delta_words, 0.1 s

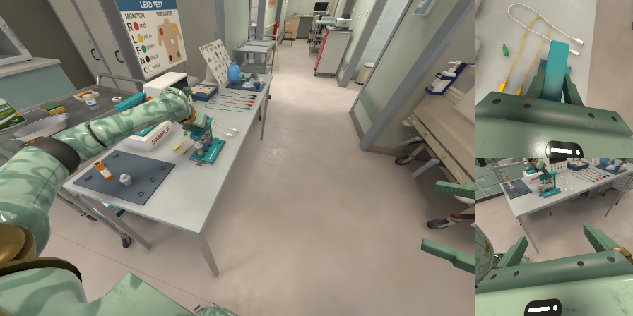R 318 237 114, -61 44 66, 66 -17 73, 110. L -145 366 559, 19 76 62, 96 1 -30, 35. Base. Camera 494, 0 70 72, 100 0 0

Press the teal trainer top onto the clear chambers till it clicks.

R away 1 L down 12 near 1 tipnear 1 close 35 B500500500
